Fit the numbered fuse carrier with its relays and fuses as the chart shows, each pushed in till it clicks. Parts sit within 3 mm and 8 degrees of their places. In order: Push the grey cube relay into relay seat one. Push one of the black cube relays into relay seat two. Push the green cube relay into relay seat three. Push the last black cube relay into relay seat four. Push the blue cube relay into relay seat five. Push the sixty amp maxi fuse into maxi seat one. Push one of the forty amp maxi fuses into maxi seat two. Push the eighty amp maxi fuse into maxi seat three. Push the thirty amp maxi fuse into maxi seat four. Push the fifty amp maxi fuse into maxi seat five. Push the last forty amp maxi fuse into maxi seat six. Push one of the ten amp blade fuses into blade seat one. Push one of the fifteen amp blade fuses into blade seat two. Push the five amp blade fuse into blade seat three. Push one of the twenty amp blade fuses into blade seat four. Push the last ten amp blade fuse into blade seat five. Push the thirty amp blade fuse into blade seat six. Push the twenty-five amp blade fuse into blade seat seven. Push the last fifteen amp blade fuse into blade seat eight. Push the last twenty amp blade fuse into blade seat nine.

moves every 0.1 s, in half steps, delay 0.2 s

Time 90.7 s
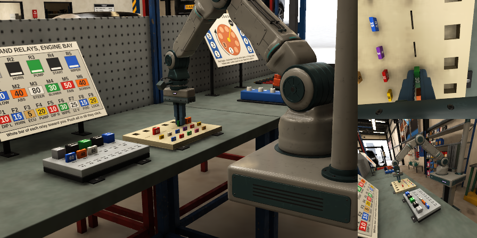C512 R493590641500600500420500560008e534479583

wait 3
R500474500500500500497
R500448500
R495426494
R488426481
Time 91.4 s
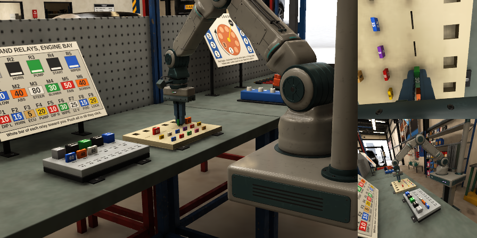C512 R493587641500600500420500560008e534479582

R472440459
R459458436
R447476417
R441486409
